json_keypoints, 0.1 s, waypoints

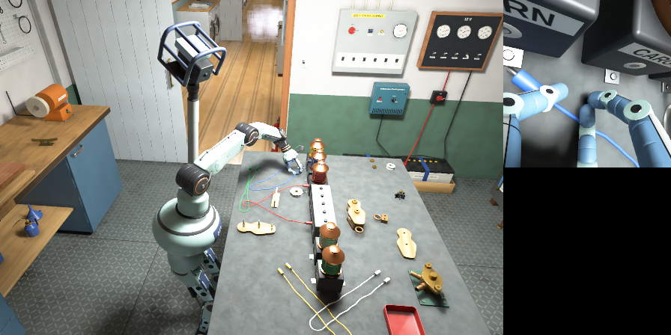R 502 483 19, 53 -32 -78, -33 -93 16, 18, tips 0 -31 146, 9 5 146, -8 5 147. Base. Camera 352 -1206 1196, -7 82 -57, 100 9 1
{"arm": {"points": [437.9, 521.9, 113.1, 508.1, 500.5, 16.3, 495.6, 465.4, 22.3], "thumb": [0.0, -31.4, 146.3], "index": [8.6, 4.7, 146.5], "middle": [-8.1, 4.7, 146.9]}, "base": [0.0, 0.0, 0.000]}

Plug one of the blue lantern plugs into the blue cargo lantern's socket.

{"arm": {"points": [421.8, 537.1, 115.5, 491.7, 516.7, 18.1, 478.9, 480.2, 24.4], "thumb": [0.0, -35.4, 146.3], "index": [9.4, 4.3, 147.2], "middle": [-8.1, 4.6, 146.9]}, "base": [-0.3, -0.3, 0.000]}
